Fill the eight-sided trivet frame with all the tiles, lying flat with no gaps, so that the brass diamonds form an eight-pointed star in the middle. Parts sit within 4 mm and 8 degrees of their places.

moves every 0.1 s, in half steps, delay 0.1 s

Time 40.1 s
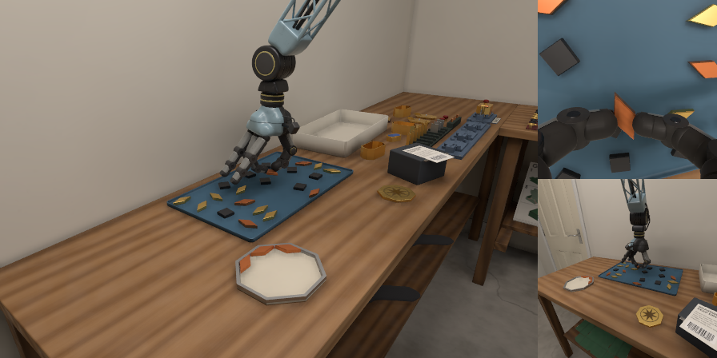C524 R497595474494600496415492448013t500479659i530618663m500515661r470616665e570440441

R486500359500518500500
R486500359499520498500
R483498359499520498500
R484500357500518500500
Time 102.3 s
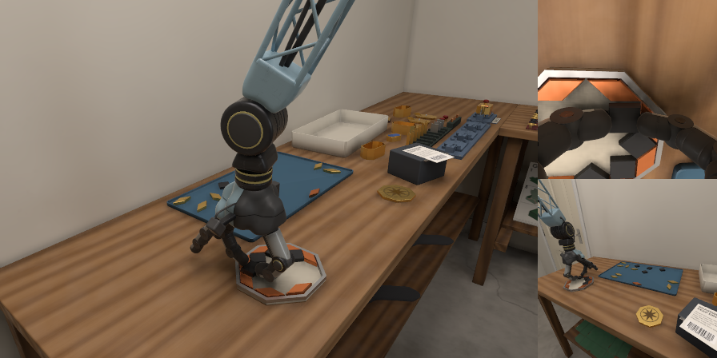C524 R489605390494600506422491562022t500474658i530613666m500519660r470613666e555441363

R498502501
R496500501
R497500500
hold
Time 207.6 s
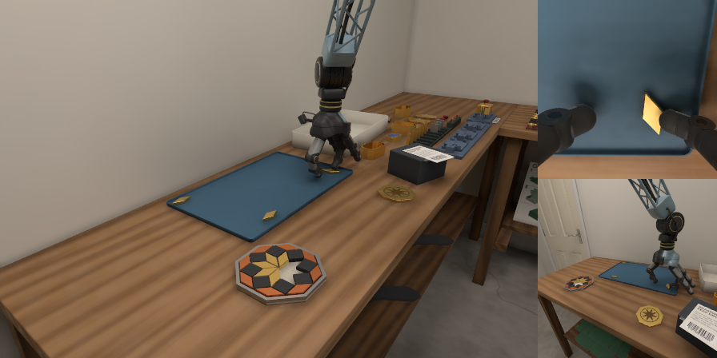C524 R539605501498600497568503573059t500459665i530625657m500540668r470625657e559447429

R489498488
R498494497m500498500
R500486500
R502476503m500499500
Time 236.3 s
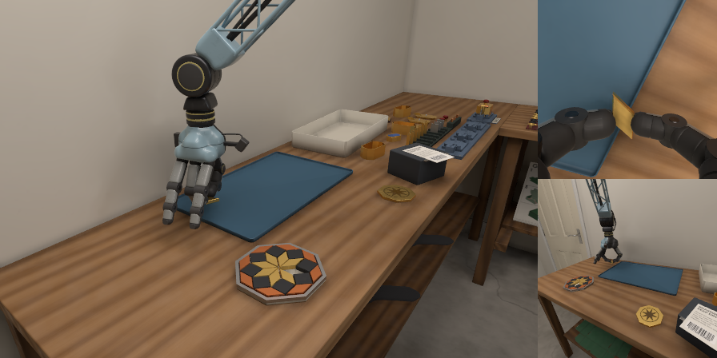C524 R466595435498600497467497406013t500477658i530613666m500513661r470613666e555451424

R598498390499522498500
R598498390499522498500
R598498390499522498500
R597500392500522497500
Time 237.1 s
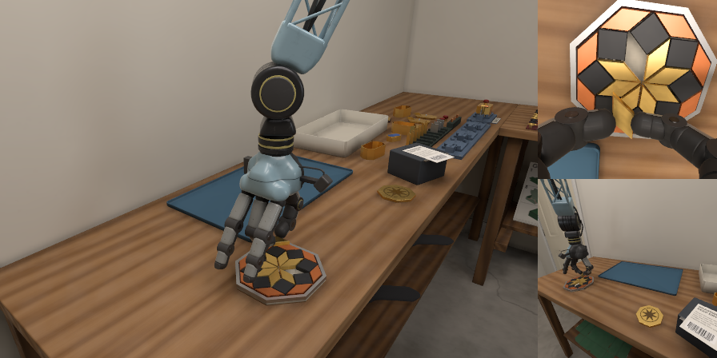C524 R503597394497600498441496419013t500477658i530613666m500513661r470613666e563428397

R536530461499508498500
R524524472
R512512486500502500500
R504504495
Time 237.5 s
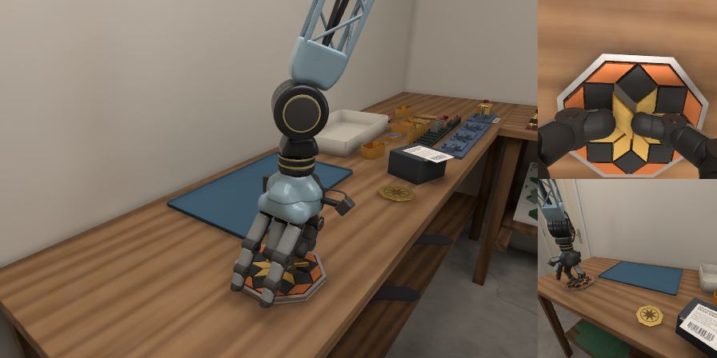C524 R508602388497600497438496422013t500477658i530613666m500513661r470613666e561429393

hold
R501500502499500498500
hold
hold
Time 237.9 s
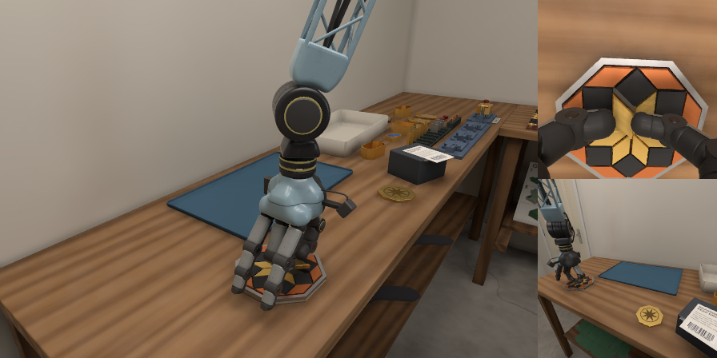C524 R508602388498600497438496422013t500477658i530613666m500513661r470613666e561429393

R499502498
R497506500501498502500
R498510501
R500510500
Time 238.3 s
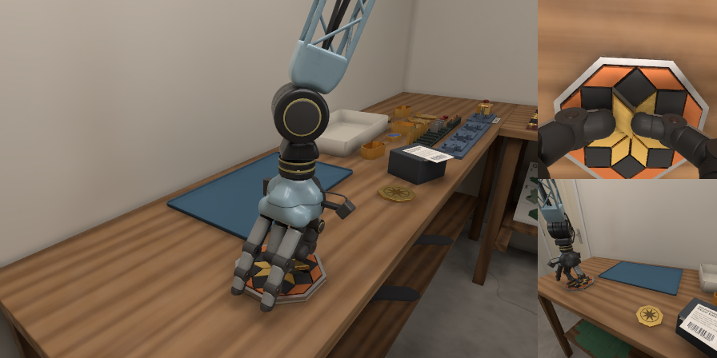C524 R508603388497600497438496421013t500477658i530613666m500513661r470613666e561430393

R500510500
R500510500
hold
R503502500498502501500
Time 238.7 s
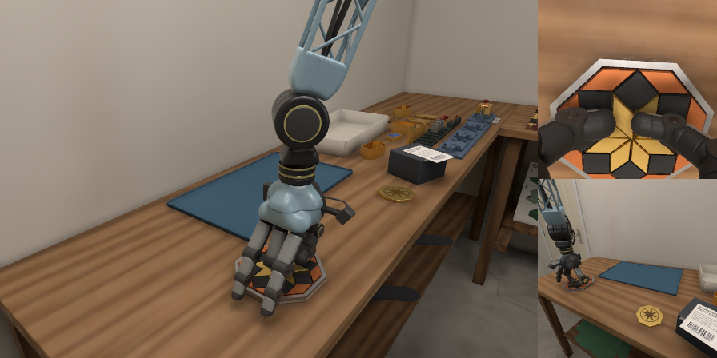C524 R508605388498600498438497421013t500477658i530613666m500513661r470613666e560431393

hold
hold
hold
Rt500501500m500498499
Rt500501500m500499500
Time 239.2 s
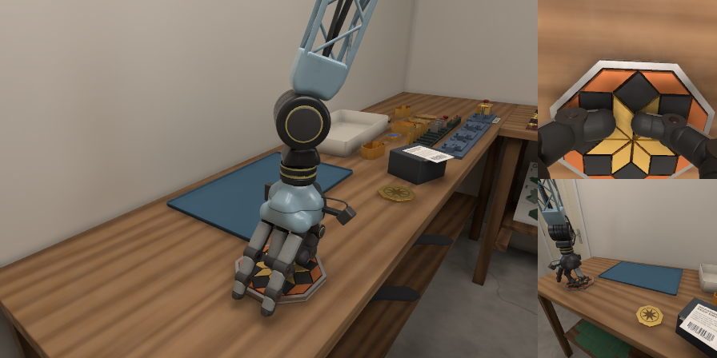C524 R508605388497600497438496422013t500477658i530613666m500513661r470613666e560431393

Rt500499500m500501500
hold
Rt500498500m500502500
Rt500498500m500502500
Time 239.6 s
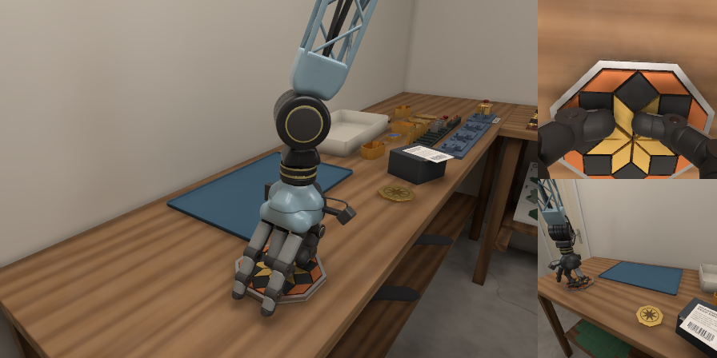C524 R508605388497600497438496422016t500476658i530613666m500515661r470613666e560431393

Rt500497500m500503500
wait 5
R500488500t500497500i500501499m500503500r500501499
R502474499t500494500i500506496m500509500r500506496
R508454494502500499500t500491500i500509494m500512499r500509494
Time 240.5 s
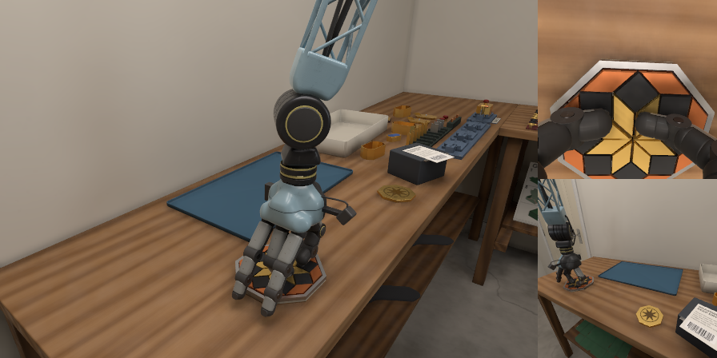C524 R508604388497600497438496422022t500473658i530614665m500518661r470613665e561430393

R516440488t500490501i500509493m500513499r500509493
R525418479503500498500t500489507m500512502
R531404477503500498500t500488512i500503497m500512508r500503497
R531404477502500496500t500488515i500505496m500510511r500505496
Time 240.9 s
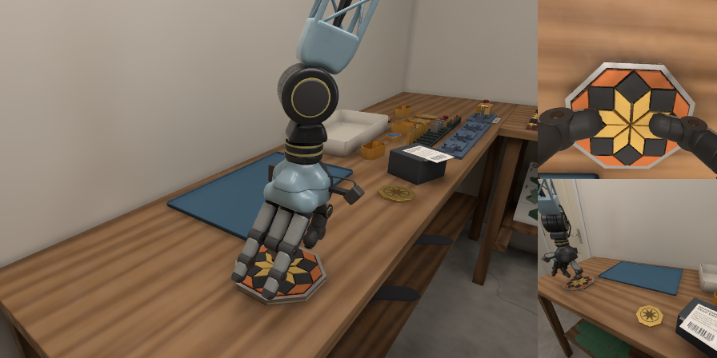C524 R511593386498600498438497422044t500464660i530621660m500531660r470621661e568422391

R526418481502500496500t500488512m500512515e558444474
R518442487t500489508m500511511
R513460491t500489503i500501499m500511506r500501499
R506480495t500489501m500510502
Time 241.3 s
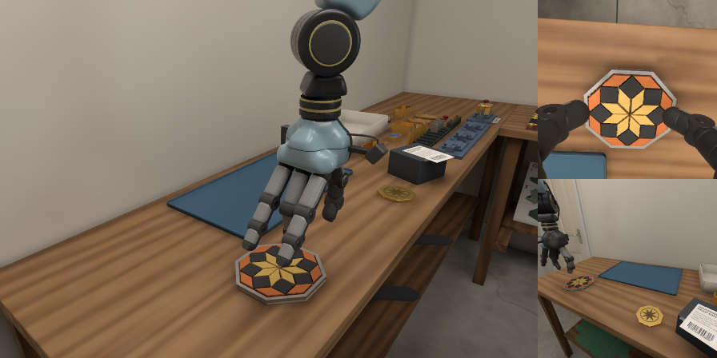C524 R516576382499600500438499422075t500449675i530625657m500547676r470625657e580410386

R502492499t500489499m500511500
Rt500493499m500508500
Rt500497499
Rt500501500
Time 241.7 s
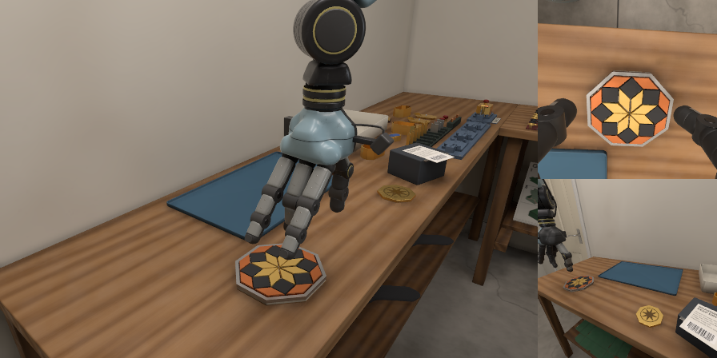C524 R517573381499600500438499422101t500436676i530625657m500559678r470625657e582408385

hold
hold
hold
hold
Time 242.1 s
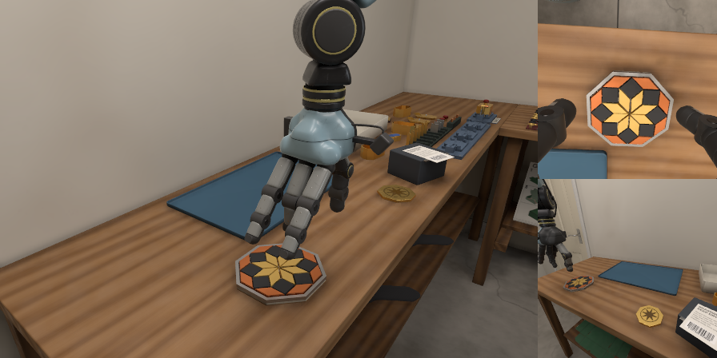C524 R517573381499600500438499422100t500437676i530625657m500560678r470625657e582408385

hold
hold
hold
hold
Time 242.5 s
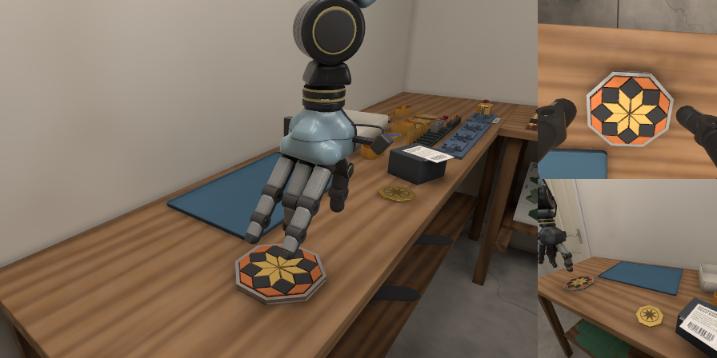C524 R517573381499600500438499422100t500437676i530625657m500560678r470625657e582408385

done
